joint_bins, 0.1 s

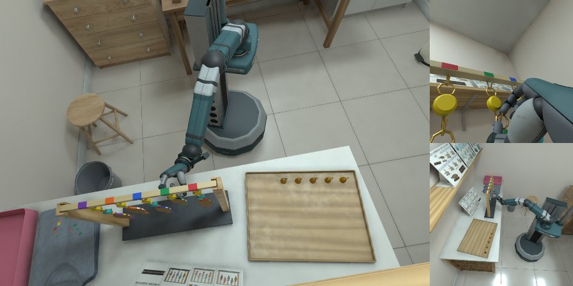R joints 96 61 60 -61 52, 12 -844 1143, 39 -92 9, -65 -21 73, 8, tips 18 30 107, 18 61 108, 6 44 68. Torso joints 568. Base. Camera 249 -938 1908, -18 37 -91, 97 22 -10

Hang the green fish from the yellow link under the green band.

128 129 128 127 128 13 128 128 128 128 128 128 128 128 128 128 128 128 128
